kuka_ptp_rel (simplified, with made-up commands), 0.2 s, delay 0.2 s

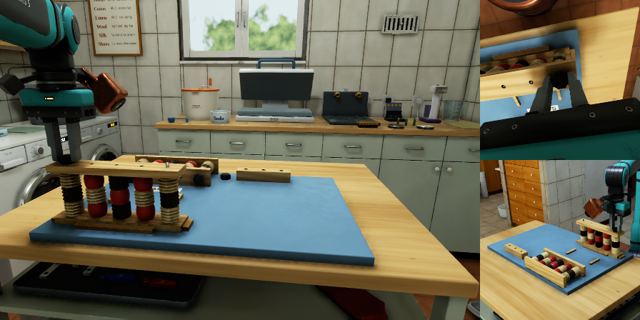R joints -18 -12 104 0 88 19, 505 146 1035, 0 0 -100, 2 100 0, 26. Camera -37 -218 1180, 96 6 -26, 6 -100 0

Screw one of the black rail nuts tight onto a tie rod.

PTP_REL {A1 -0.01, A2 0.00, A3 0.01, A4 -0.01, A5 -0.01, A6 2.61}
GRIP(0.0)
